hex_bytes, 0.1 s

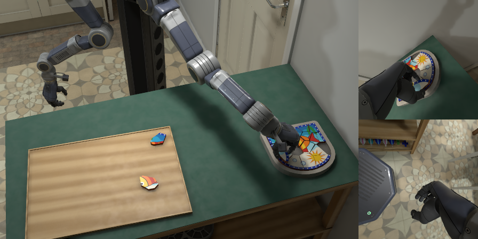R -581 1440 1471, 27 83 49, -40 56 -72, 32, tips 15 23 124, 21 70 125, 4 70 125, -12 70 122, -28 73 109. L 323 1107 865, 0 100 0, -93 0 -37, 15, tips 15 -26 124, 15 -68 125, 7 -44 66, -10 -42 59, -22 -41 53. Base. Camera 1984, -1 74 68, 100 2 0

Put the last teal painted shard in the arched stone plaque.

7F9804803800800800AC08008008008008008008008008008008008008008008007FA8097F6808803800FE78008008008008008008008008008008008008008008007758827FF
